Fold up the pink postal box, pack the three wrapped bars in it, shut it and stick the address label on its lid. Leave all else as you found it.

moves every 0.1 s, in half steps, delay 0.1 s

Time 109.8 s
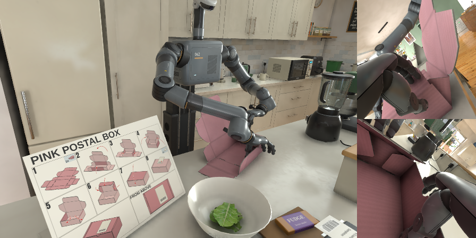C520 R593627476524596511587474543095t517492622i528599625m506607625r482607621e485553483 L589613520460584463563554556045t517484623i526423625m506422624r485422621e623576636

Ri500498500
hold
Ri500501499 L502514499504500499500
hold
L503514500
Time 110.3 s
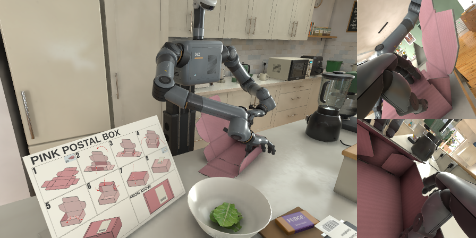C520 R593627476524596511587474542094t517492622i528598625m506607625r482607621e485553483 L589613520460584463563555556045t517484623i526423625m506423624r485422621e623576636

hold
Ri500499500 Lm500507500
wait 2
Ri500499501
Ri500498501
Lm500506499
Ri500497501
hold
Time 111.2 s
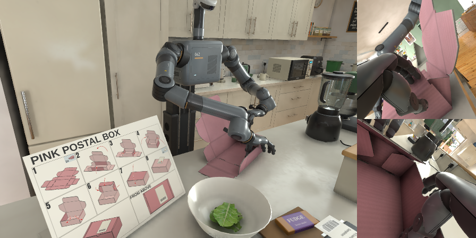C520 R593627476524596511587473542094t517491622i528596626m506607625r482607621e485553483 L589613520460584463563555556045t517484623i526423625m506423625r485422621e623576636

Ri500498500
Ri500499500
hold
Ri500501500
hold
hold
Ri500501500
hold
Lm500506500
hold
Ri500500499
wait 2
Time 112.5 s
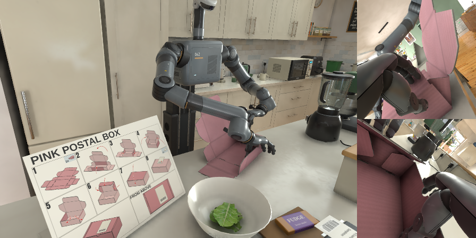C520 R593627476524596511587474542094t517492622i528598625m506607625r482607621e485553483 L589613520460584463563555556045t517484623i526423625m506423625r485422621e623576636

R496516495502512496500i500501500 Lm500505500
R496516491502528496500i500500501
R496514488504534495500i500505500e474482495
R494512489504534495500t501499500i501506499e484472489 Lm500506499
R494510489502528496500t502498500i501506498e487478492
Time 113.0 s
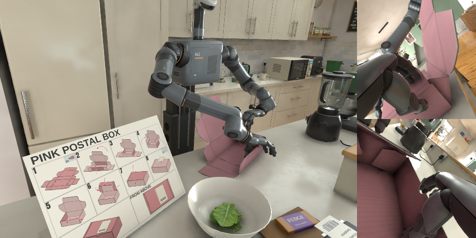C520 R592627473526596505594473521093t515495622i529603625m506607625r482607621e481547480 L589613520460584463563555556045t517484623i526423625m506422625r485422621e623576636

R496504495502522496500t503497500e486490498
R496500498504518495500
R498490501503516498500t503497500e474524512
R504462502502514506500e479514509
R510436500501512514500t500496500e489490498 Lm500505500
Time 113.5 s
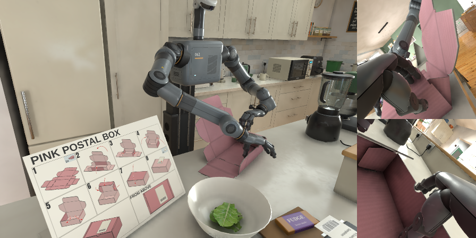C520 R592624472526597502597474505096t519492623i529602625m506607625r482607621e476548481 L589613520460584463563554555045t517484623i526423625m506423624r485422621e623576636

R514442505503506523500t498495500
R517460509503498530500
R517468512504494535500
R517468512505496536500
R514470512505496536500 Lm500505500
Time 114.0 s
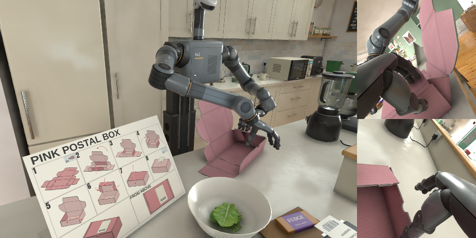C520 R595611475497600504600502504096t517487622i529602625m506607625r482607621e486537477 L589613520460584463563554555045t517484623i526423625m506422624r485422621e623576636

R515470513505494534500
R522472519505496534500
R529474528505498534500
R546484548504498532500 Lm500505501
R563496563506500528500
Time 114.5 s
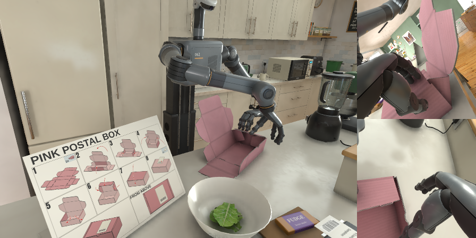C520 R601604482466594509594533508096t517487622i529602625m506607625r482607621e507531478 L589613520460584463563554556045t517484623i526423625m506422624r485422621e623576636

R570504572507502525500e609498540
R565506569504504522500e601498546 Lm500505500
R540504543501502512500
R512502513
R499502496 Lm500507499
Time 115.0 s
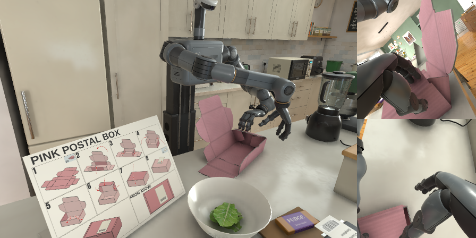C520 R613604497452587512588547508096t517487622i529602625m506607625r482607621e527531487 L589613521460584463563555555046t517484623i526423625m506421626r485422621e623576636

R498502494502500499500
R500502497 Lm500506499
hold
Rm500503500r500495500
Rr501487502
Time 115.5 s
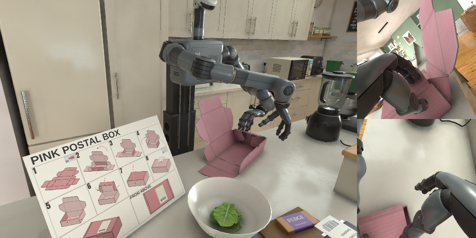C520 R613604496452587513588547508096t517487622i529602625m506608625r482606621e527531487 L589613520460584463563555556045t517484623i526423625m506422625r485422621e623576636

Rr502484503
Rm500501499r502484502
Rr501484501
Rr501487500
Rr501490499
